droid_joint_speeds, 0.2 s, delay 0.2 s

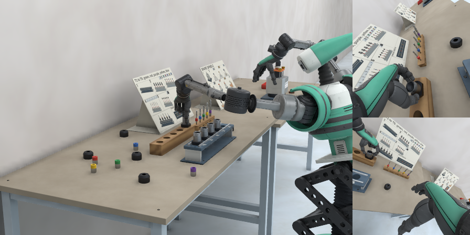R joints 147 22 -81 109 -86 99 -93, 430 32 1056, 0 0 -100, 100 0 0, 96, tips 15 -12 123, 21 106 124, 4 106 125, -13 107 122, -28 104 102. L joints 129 61 -106 73 120 -64 -37, 652 347 888, 0 0 -100, -72 69 0, 37, tips 15 -20 124, 23 -73 125, 7 -73 125, -10 -40 66, -22 -39 59. Torso joints 105. Base. Camera -954 2040 1473, 68 -69 -24, -71 -70 0

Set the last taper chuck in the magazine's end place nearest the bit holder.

[0.00, 0.00, 0.00, 0.00, 0.00, 0.00, 0.00, 0.00, 0.000, 0.000, 0.000, 0.000, 0.000, 0.000, 0.000, 0.000, 0.000, 0.000, 0.000, 0.000, 0.000, 0.000, 0.000, -0.01, -0.01, 0.00, -0.02, 0.01, -0.01, -0.01, 0.75, -0.004, -0.016, 0.000, 0.000, 0.022, 0.000, 0.000, 0.011, 0.000, 0.000, 0.000, 0.000, 0.000, 0.000, 0.000, 0.000, 0.000, 0.000, 0.00]
